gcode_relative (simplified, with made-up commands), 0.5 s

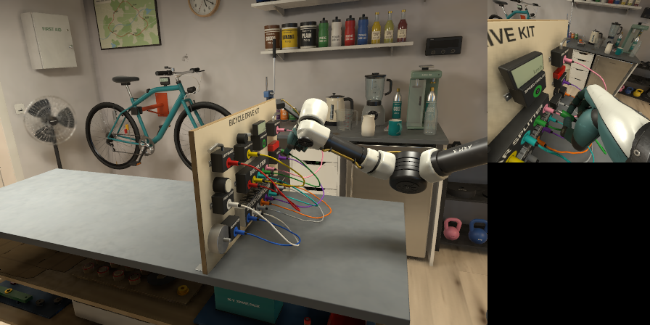R 455 -672 246, 43 -26 -86, -41 -91 7, 1, tips 18 34 107, 18 55 109, 6 45 62, -10 43 56, -22 42 51. Base. Camera 672 433 560, -7 -96 -29, -99 8 -5

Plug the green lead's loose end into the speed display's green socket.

G91 G1 X14.4 Y15.5 Z-33.5 A9.7 B-0.5 C17.4 S0.0
M100 (thumb) 0.4 2.0 -1.5
M100 (index) 0.7 -2.1 -1.5
